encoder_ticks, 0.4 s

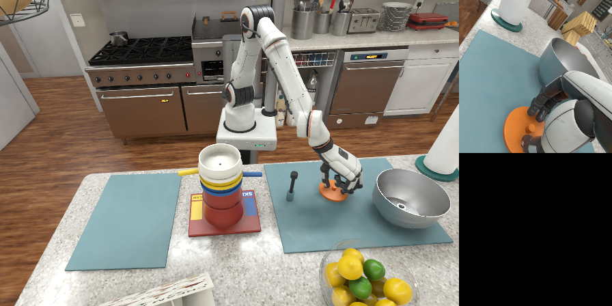R joints -30 16 112 41 39 -94, 493 379 962, 0 1 -100, 26 97 1, 36, tips 22 38 176, 34 95 178, 9 95 178, -14 57 94, -31 55 85. Torso joints 529. Base. Camera 1152 64 1653, -76 -9 -64, -9 100 -3
1706,2234,3325,2513,2492,978,36,22,38,176,34,95,178,9,95,178,-14,57,94,-31,55,85,529,0,0,2048

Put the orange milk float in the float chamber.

1706,2234,3326,2515,2491,977,27,22,43,176,34,91,178,9,90,178,-14,57,94,-29,55,84,529,0,0,2048
